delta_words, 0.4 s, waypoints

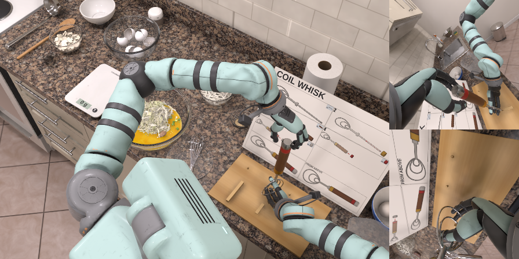R 198 1114 587, -31 12 94, 4 99 -11, 41, tips 15 14 105, 19 72 106, 4 64 107. L 203 866 578, -1 100 1, -94 -1 35, 34, tips 13 -16 104, 18 -62 105, 3 -62 105. Base. Camera 1197, -2 81 58, 100 2 0

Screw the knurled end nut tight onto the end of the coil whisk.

R right 1 near 1 close 15t500517498i499489500m501491498 L right 1 up 1 near 2 ccw 51 close 1t500499500i500500500
